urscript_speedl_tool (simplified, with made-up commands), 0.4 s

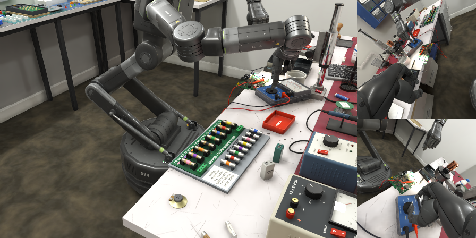R 323 444 967, -6 100 2, 21 -1 98, 29, tips 15 16 124, 15 77 125, 6 43 73, -10 40 65, -21 39 59. L 316 406 1323, 0 100 0, -18 0 98, 7, tips 15 -32 124, 15 -63 126, 7 -44 74, -10 -41 66, -21 -39 60. Base. Camera 516, 0 53 85, 100 1 0

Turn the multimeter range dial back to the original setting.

right: speedl(in_tool([0.006, 0.001, -0.065, 0.00, 0.00, 0.00]), a=5)
right: rq_move(177)
right: set_thumb([0.000, 0.000, 0.000])
right: set_index([0.000, 0.000, 0.000])
right: set_middle([0.000, -0.001, 0.003])
right: set_ring([0.000, 0.000, 0.002])
right: set_little([0.000, 0.000, 0.000])
left: speedl(in_tool([0.000, 0.000, 0.000, 0.00, 0.00, 0.00]), a=5)
left: rq_move(238)
left: set_thumb([0.000, 0.000, 0.000])
left: set_index([0.000, 0.000, 0.000])
left: set_middle([0.000, 0.000, 0.000])
left: set_ring([0.000, 0.000, 0.000])
left: set_little([0.000, 0.000, 0.000])
set_base([0.000, 0.000, 0.000])
